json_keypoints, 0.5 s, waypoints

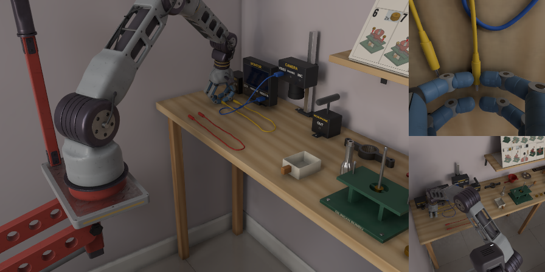R 914 292 2, 1 15 -99, -100 10 0, 6, tips 18 -11 130, 18 11 131, -18 10 131, -18 -11 130. Base. Camera 38 -1042 655, 46 77 -45, 85 -53 -3
{"arm": {"points": [913.1, 273.9, 120.5, 927.5, 290.9, 1.9, 901.4, 293.4, 2.0], "thumb": [18.2, -10.9, 130.4], "index": [18.4, 11.3, 130.7], "middle": [-18.4, 10.0, 130.5], "ring": [-18.4, -10.6, 130.3]}, "base": [0.0, 0.0, 0.000]}

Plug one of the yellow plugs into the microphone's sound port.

{"arm": {"points": [915.5, 298.7, 120.3, 929.1, 316.0, 1.7, 904.9, 318.4, 1.8], "thumb": [19.2, -9.9, 131.4], "index": [18.4, 10.2, 130.1], "middle": [-18.4, 10.1, 130.3], "ring": [-18.4, -11.0, 130.2]}, "base": [0.2, 0.0, 0.000]}
